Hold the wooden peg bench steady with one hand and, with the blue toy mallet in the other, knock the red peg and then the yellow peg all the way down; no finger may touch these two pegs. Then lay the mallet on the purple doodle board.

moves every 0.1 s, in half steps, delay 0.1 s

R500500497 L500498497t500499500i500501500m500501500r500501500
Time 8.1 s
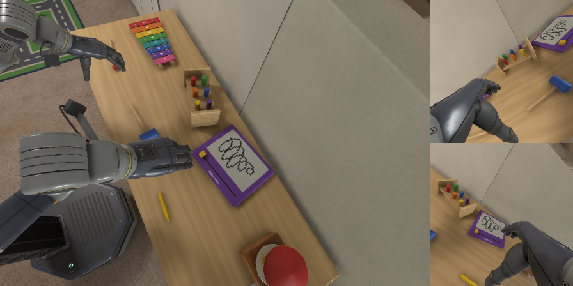C568 R480619281500600500588500547096t515488623i521606624m504606625r487607622l472604602e420632274 L423646365499600500412500453096t515512623i521394624m504394625r487393622l472396602e339642369

L504502493t500491501i500509501m500509500r500509500l500507504
L509510487499498499500t500488501i500513501m500512500r500512500l500509505
L520522478497498497500t500485501i500513501m500512500r500512500l501509504
R498498496 L532534467496498496500t500487500i500512500m500512500r500512500l501510504
L539544460494496497500t500488500i500511500m500512500r500512500l500508502
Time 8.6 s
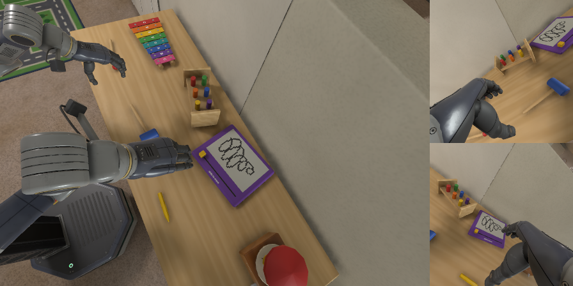C568 R480619281500600500588500547096t515488623i521606624m504606625r487607622l472604602e420632274 L426649362501600498412500452074t515497625i521410626m504407625r488407622l472406607e341644368

L542550457493496496500t500487500i500510500m500512500r500512500l500513501
L543552458493496496500t500488500i500511500m500512500r500512500l500512500
L542554460496496496500t500490500i500512500m500512500r500512500l500511500e520526481
L539558460496496496500t500498500i500503500m500501500r500506500l500505500e516526479
L538560461494496495500t501482496i500510498m500505499r500505500l500505500e513530474
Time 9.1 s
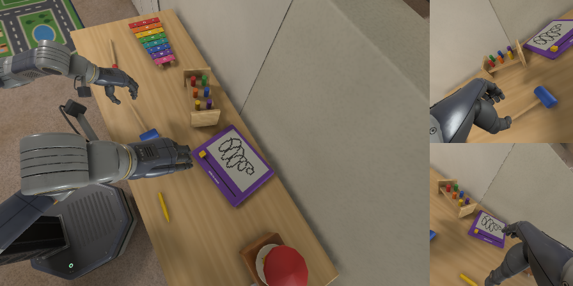C568 R480619281500600500588500547096t515488623i521606624m504606625r487607622l472604602e420632274 L439666350504600492414500448037t515479625i521428626m504426625r488427622l473425609e348653361

L535562464494496495500t500497500i500502500m500504500r500502500
L532564467496498496500t501489497i500509498m500506499l500502500
L524564473496498496500t502478492i500514496m500509497
L516558482496496496500t499505501i500497500m500500501
L508544491496496496500m500497501
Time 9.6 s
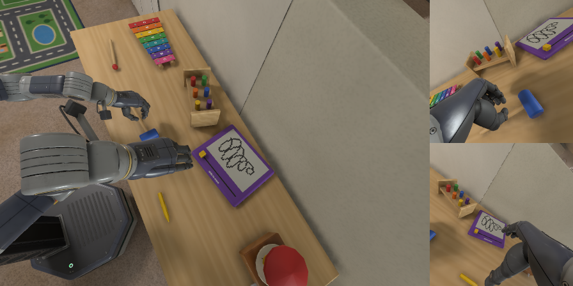C568 R480619281500600500588500547096t515488623i521606624m504606625r487607622l472604602e420632274 L447683343508599487416500446008t516460620i521440623m504434624r488429622l472428609e349662353

L503530494496498496500e489512488
L500516497497498497500i500497501
hold
hold
hold
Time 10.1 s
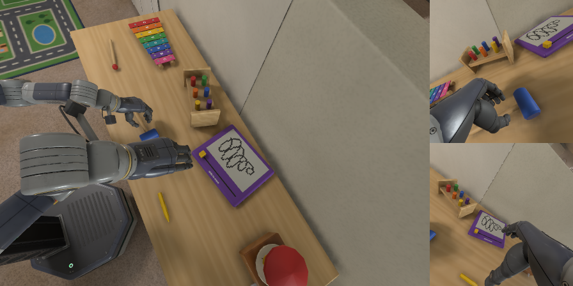C568 R480619281500600500588500547096t515488623i521606624m504606625r487607622l472604602e420632274 L447687342510598485417500445031t514476624i521430625m504430625r488429622l472428609e347664351

hold
hold
L497498497
hold
hold
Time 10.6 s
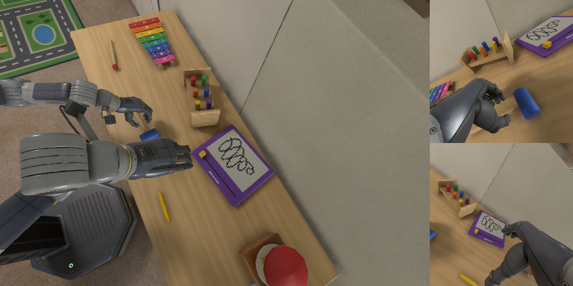C568 R480619281500600500588500547096t515488623i521606624m504606625r487607622l472604602e420632274 L447687342510598485417500445031t514476624i521430625m504430625r488429622l472428609e347664351

hold
L501508496
L503518494
L501528496
L500530500
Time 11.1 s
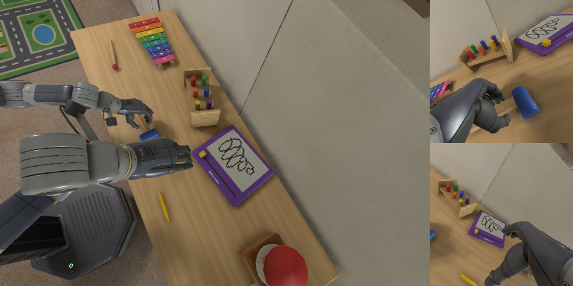C568 R480619281500600500588500547096t515488623i521606624m504606625r487607622l472604602e420632274 L448691341510598485417500445031t514476624i521430625m504430625r488429622l472428609e346665349

L500526500
L499520499
L499514499
L499508499
hold
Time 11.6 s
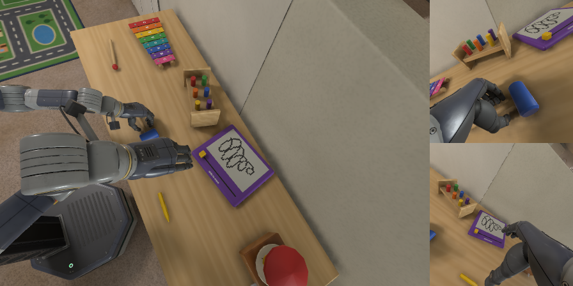C568 R480619281500600500588500547096t515488623i521606624m504606625r487607622l472604602e420632274 L448696342510598485417500445031t514476624i521430625m504430625r488429622l472428609e345667347

L500500497
hold
hold
L499502499m500500501
L499506499
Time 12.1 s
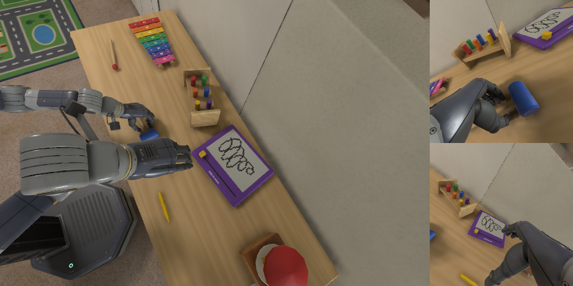C568 R480619281500600500588500547096t515488623i521606624m504606625r487607622l472604602e420632274 L448697341510598485417500445031t514476624i521430625m504430625r488429622l472428609e345667347

hold
hold
hold
L497496497t501496500i500505500m500504501r500505500l500505500
L497486497
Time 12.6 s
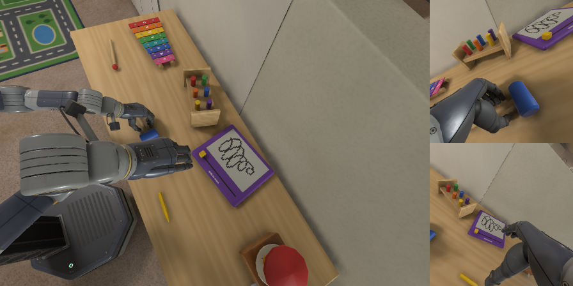C568 R480619281500600500588500547096t515488623i521606624m504606625r487607622l472604602e420632274 L448696342510598485417500445029t515475624i521431625m504431625r488431622l472429609e345667347

Lt500496500i500505500m500505500r500505500l500505500e505490512
L500492497t500496500i500505500m500506499r500505500l500505500
Li500505500m500506500r500505500l500505500
Lt500497500i500505500m500505500r500505500l500505500
Lt500496500i500505500m500505500r500505500l500505500
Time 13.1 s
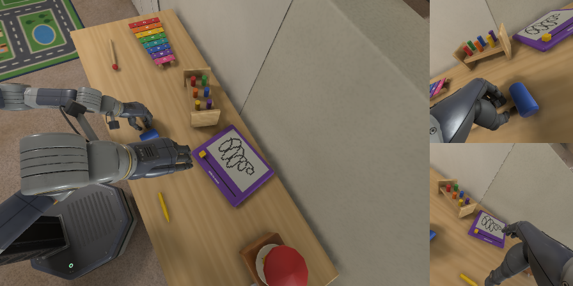C568 R480619281500600500588500547096t515488623i521606624m504606625r487607622l472604602e420632274 L448695341510598485417500445014t515469624i521440626m504440626r488439622l472438609e345666348

L499500499t500496500i500505500m500506500r500505500l500505500
Lt500501500i500506500m500501500r500505500l500505500
Lt500494499i500503499m500501499r500506500l500505500
Lt501483495i499507497m500503498r500502499
Lt503473490i499511495m500506497r500503499
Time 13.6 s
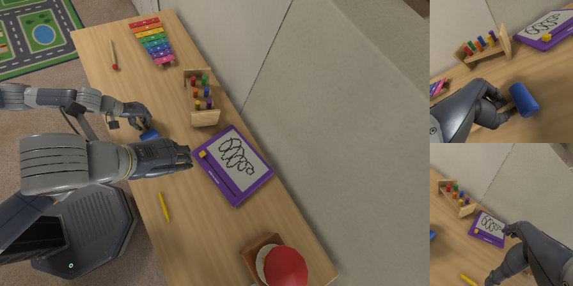C568 R480619281500600500588500547096t515488623i521606624m504606625r487607622l472604602e420632274 L448695341510598485417500445010t515469625i521444626m504443625r487445622l472445609e345666348

Lt503472488i499513494m500507496r501504498
Lt503472489i499515494m500508497l500502500
Lm501508497
hold
R499500501501498499500t500508501i500492501m500492500r500492500l500494503 L499494499t502474489
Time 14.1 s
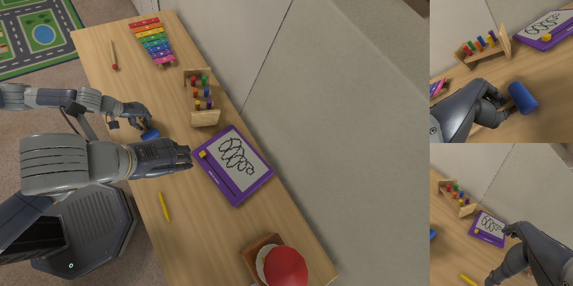C568 R480619281500600500588500547096t515488623i521606624m504606625r487607622l472604602e420632274 L448695341510598485417500445008t516466624i520443626m504444625r488445622l472447609e345666348

R499500510504496496500t500512501i500488501m500488500r500488500l500491505e486502506 L500482500
R500502521507492493500t500512501i500487500m500488500r500488500e474502511 L501466501496496502500
R499504531508488488500t500512500i500489500m500488500r500488500l501494503e465506512 L503448505489488506500
R501506538509488487500t500512500i500488500m500488500r500488500l501491503 L506438511482476511500t500474490i500517493r500502499
R502508545509488487500t500512500i500489500m500488500r500488500l500489502 L511432518474468514500
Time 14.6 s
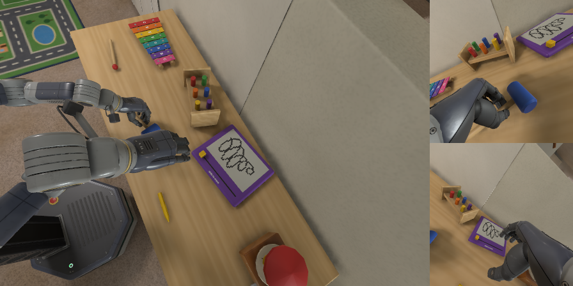C568 R481620287507600505584492554069t515505625i521588625m504589625r488589622l472594608e415633276 L448687342508598480421494440008t517466624i520442626m504444625r488446621l472448609e349663351

R505508548509486487500t500505500i500498500m500499500r500494500l500492501 L514432523470462516500
R505508548511486485500t501519498i500491499m500496499r500495500l500494499 L516432527468460514500
R504510547512488487500t500503500i500497500m500496500l500498499 L517434529468462512500t499474489
R502510545512488487500t501510498i500492499m500494499r500498500l500498500 L519438530467462510500
R504510547509486487500t499494500i500502500m500498500 L520440534467462510500e545452516
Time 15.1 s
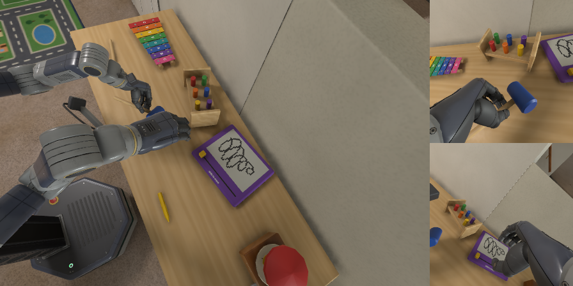C568 R483622303519597517574475562041t515521624i521576625m504579625r488579622l473581609e409640275 L453667350508588452452462421008t517466624i520442626m504444625r488446621l472448609e367650358

R507510546509486487500 L523442537465462509500e540450515
R507510546511486488500e496526486 L525444538466460507500
R505510545512486487500t500497501 L523446537466460505500
R505512545511488485500 L526448537466462502500t498475489i500518493m500508496r500501500
R505512545509488487500 L528450538466462502500
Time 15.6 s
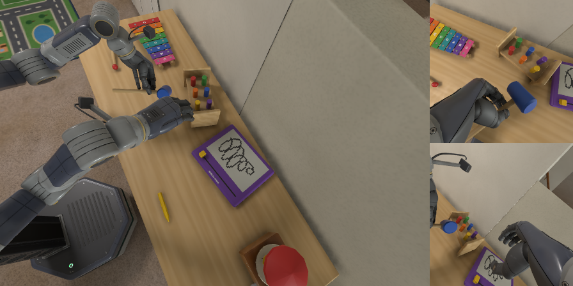C568 R485625316528592528562461568048t515515624i521578625m504578625r488579622l473580609e407646271 L461651360525569432484434427008t517466624i520442626m504444625r488446621l472448609e376638360

R508512545509486487500 L528450538466462502500
R511514545512486487500 L528452538466460499500i499517493r500503499
R511514545512486487500 L532454537466460496500
R511514542511488485500 L533456535466462496500
R511516542511488485500 L534456534466462493500
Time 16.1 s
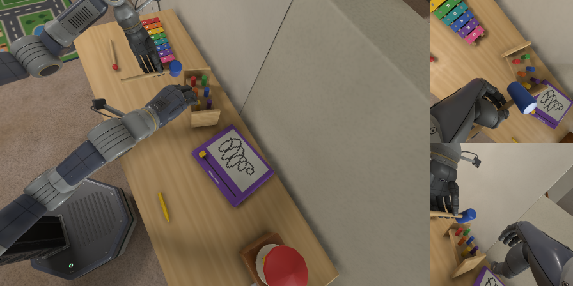C568 R488629330535585540547447571048t515515625i521578625m504578625r488579622l473580609e407650269 L471638370552544427506413451008t516466624i520442626m504444625r487446622l472448609e383627360

R514518542509486487500 L537456533467460492500
R516520539511486488500 L538458529467460492500
R517520534512486487500 L540462525467460489500t497475489r501503499
R518522527511486485500 L536468519468460488500
R517520518509488487500 L529474513468460488500
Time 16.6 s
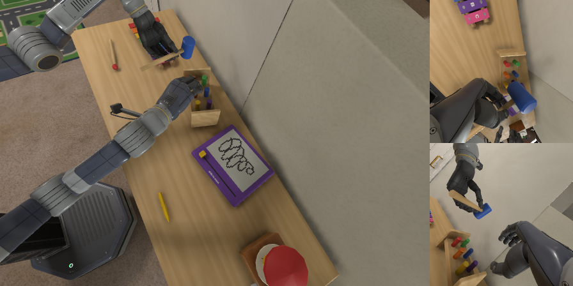C568 R493635341539576552530436571048t515515625i521578625m504578625r488579622l473580609e410653265 L482626379580517442510402485008t516466624i520442626m504444625r487446622l472448609e387621359

R513516509509488490500 L523482504471464487500
R510510504508490491500 L516488501478472488500e490534496
R506506500505494494500 L508492497487482491500
R500502497503498497500
hold
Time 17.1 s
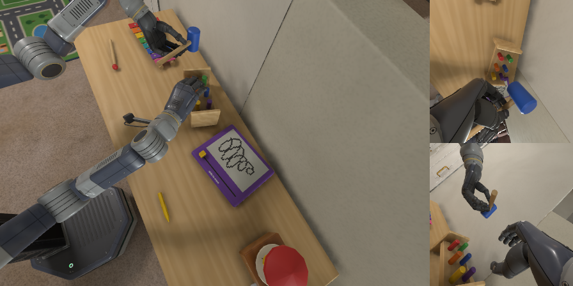C568 R496638343540570559521431569048t515515625i521578625m504578625r488579622l473580609e413656262 L487623381591501459503400504008t516466624i520442626m504444625r487446622l472448609e385629358

L499496499
hold
L498498496500500500500
hold
L498498496
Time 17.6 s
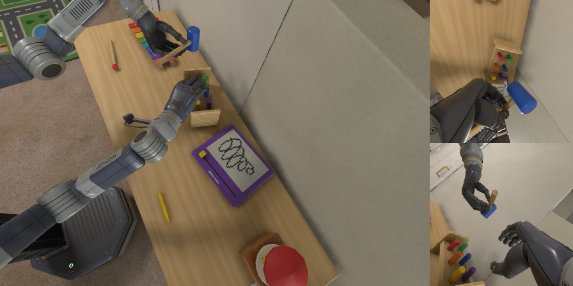C568 R496637343540570559521431569048t515515625i521578625m504578625r488579622l473580609e413656262 L487623381591501459503400505008t516466624i520442626m504444625r487446622l472448609e385628358

R499498499 Lt496475490
hold
L500496494
hold
hold
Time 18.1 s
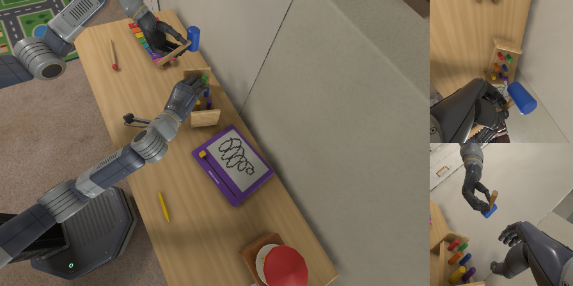C568 R496637344540570559521431569048t515515625i521578625m504578625r488579622l473580609e413656262 L487623381591501459503400504008t515466624i520443626m504444625r487446622l472448609e385628358

L498498496
hold
hold
R500506497e499502504 L497506497e503504500
R500518497e499516504 L497518497e503516500
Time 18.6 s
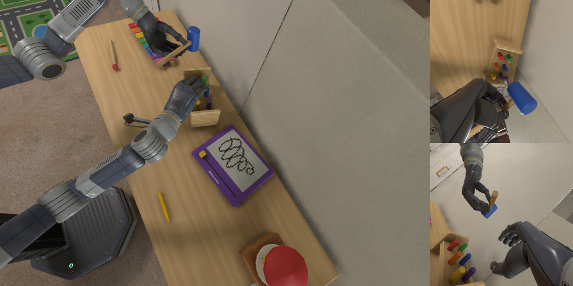C568 R496638344540570559521431569048t515515625i521578625m504578625r488579622l473580609e413656262 L487623381591501459503400504008t515466624i520443626m504444625r487446622l472448609e385628358

R497532497e500532503 L500532497e503530500
R500544497e501542499 L500544497e503540500
R500550497e501544499 L498550496e501544499
R500548497e501542499 L498546496e501542499
R497542497e501540499 L498540496e503538500
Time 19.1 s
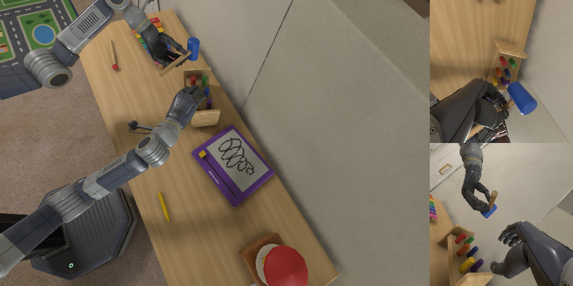C568 R496650344540570559521431569048t515515625i521578625m504578625r488579622l473580609e412667262 L487636381591501459503400505008t515466624i520443626m504444625r487446622l472448609e385640358

R497534497e503538500 L498534496e503534500
R498534496e503536503 L498534496e503534500
R500536497e503536503 L497536497e503534500
R500536497e504536501 L497536497e503534500
R500534497e503536500 L500536497e503534500
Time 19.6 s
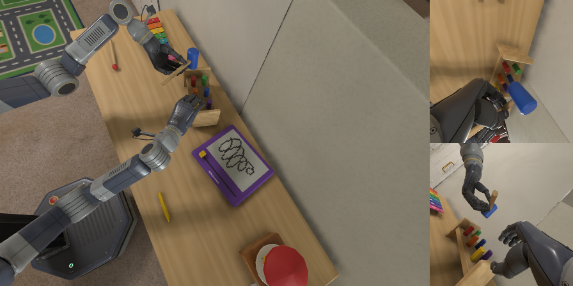C568 R496660344540570559521431569048t515515625i521578625m504578625r488579622l473580609e412675262 L487646381591501459503400504008t515466624i520443626m504444625r487446622l472448609e385649358

R500534497e501536501 L500534497e503532500
R499536499e501538501 L498534496e503534500
R497532497e503538503 L498532496e503534500
R498522496e504530504 L497522497e504526501
hold
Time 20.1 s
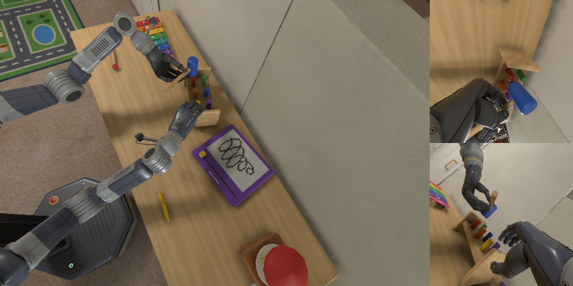C568 R496670343540570559521431569048t515515625i521578625m504578625r488579622l473580609e412687262 L487656381591501459503400505008t515466624i520443626m504444625r487446622l472448609e385661358

hold
hold
hold
L500500497
R501504501t500506500i500495501m500496501r500495500l500496500
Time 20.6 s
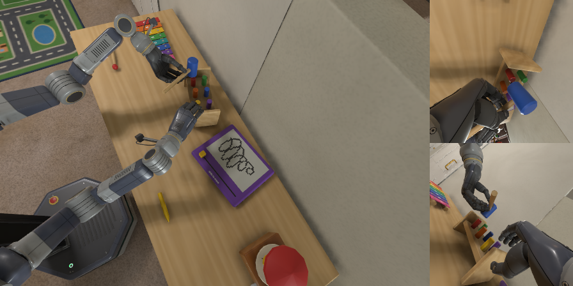C568 R496670343540570559521431569048t515515625i521578625m504578625r488579622l473580609e412687262 L487656381591501459503400504008t515466624i520443626m504444625r487446622l472448609e385661358

R509514508
R514522515t500505500i500495500m500495500r500495500l500496500
R514522515t500505500i500493500m500494500r500495500l500496500
R510516509t500505500i500494500m500494500r500495500l500496500
R503508503t500505500i500494500m500499500r500495500l500496500
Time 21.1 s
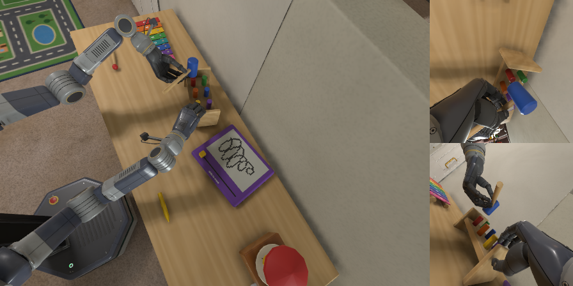C568 R499674347540570559520430569032t515523625i521569626m504572626r488570622l473574609e414687262 L487656381591501459503400504008t515466624i520443626m504444625r487446622l472448609e385661358

Rt500500499i500493500r500495500l500496500
Ri500494499r500495500l500495500
Ri500493500r500499500l500495500
Rt501501500i500498499r500499499l500494500
Rt501506499i500497499m500498499r500498499
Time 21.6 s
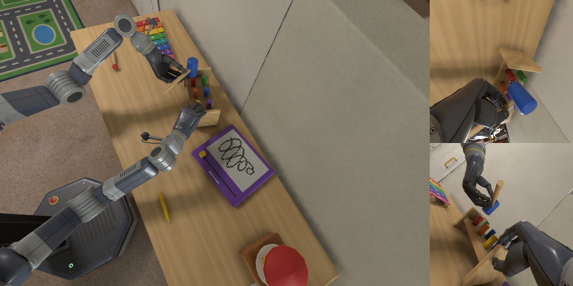C568 R499674347541570559520430568029t514523624i521562626m504573626r487567622l473567609e414687262 L487656381591501459503400504008t515466624i520443626m504444625r487446622l472448609e385661358

Rt501509499i500496498m500497499
Rt501509499m500496499r500499500
Ri499495499r500498500
Rt502508499m500495499
Lt495475490i500517493m501507497
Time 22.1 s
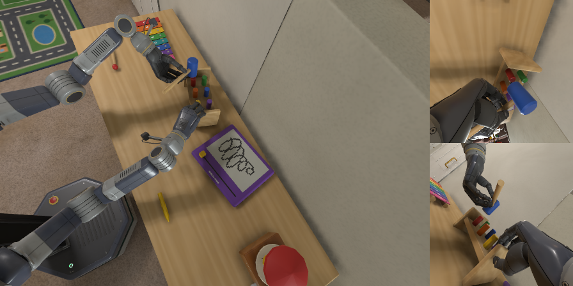C568 R499674347541570559520430569026t514526624i521561625m504573625r487568622l473564609e414687262 L487656380591501459503400504008t515466624i520443626m504444625r487446622l472448609e385661358

Ri500494498r500497499
L500510497
L504552493500502500500
L507586490
L504562493t498474490i499514494r501506497
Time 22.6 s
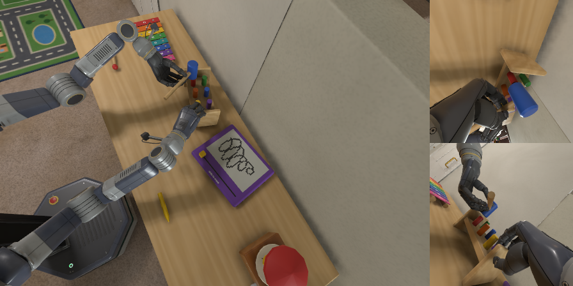C568 R499674347540570559520430569026t514526624i521561625m504573625r487567621l473564609e414686262 L488665379591500458502400505008t510469625i521447625m505444626r487442623l472447609e385666356

L499516499500500500500t502472490i500510496l501501500
L495470503t506472489i500506497m500506497
L492458503t507471489
L499506499i499509496r501507497l499499500
L505560494t502474490i499514495m500507497l500499500
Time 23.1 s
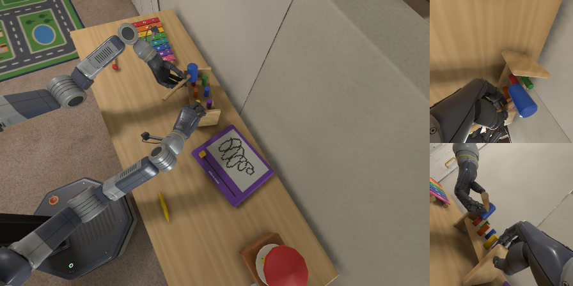C568 R499674347540570559520430569025t514526624i521561625m504573625r487568621l473564609e414686263 L487663380591500458502400505008t513467624i522443625m505444626r488445622l473448609e385665357

L505556494
L500518497t505473490i499509496l501502499
L494472500
L493458502t506472489m500506497
Rt503507498r501498500 L500506497
